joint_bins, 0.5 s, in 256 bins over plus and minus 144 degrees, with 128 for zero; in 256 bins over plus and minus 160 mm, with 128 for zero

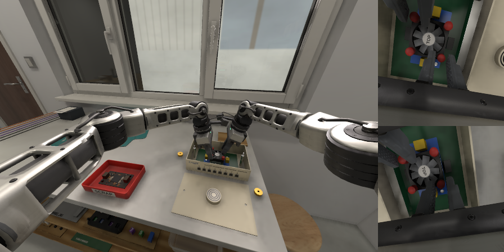R joints 94 2 -112 33 -54 73 115, 608 -27 62, 0 31 -95, 100 0 1, 20. L joints 88 16 -91 61 -78 76 133, 558 30 62, 0 -31 -95, -100 0 0, 20. Torso joints 327. Base. Camera 128 22 428, 85 21 -48, 24 -97 0

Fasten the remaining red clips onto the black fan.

129 128 128 128 128 129 128 46 129 128 128 128 128 129 128 46 128 128 128 128
